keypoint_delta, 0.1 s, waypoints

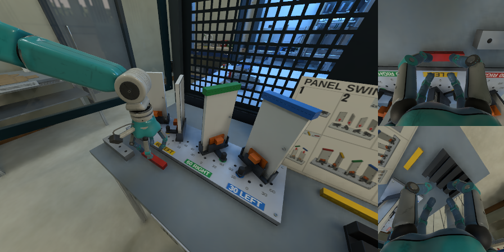R 411 157 17, 0 100 0, -60 0 -80, 36, tips 0 -24 123, 25 0 123, 0 25 123, -25 0 123. L -128 315 298, 1 100 0, -98 0 -17, 46, tips 0 30 123, 30 0 123, 0 -30 123, -30 0 124. Base. Head 25 37. Camera 374, 0 60 80, 100 0 0

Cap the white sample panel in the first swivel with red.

R499500500505500504499500497t500500499i500500501r499500500 L500509501495500499504500501t500499499i499500500m500500499r500500499 B499500500 E501500
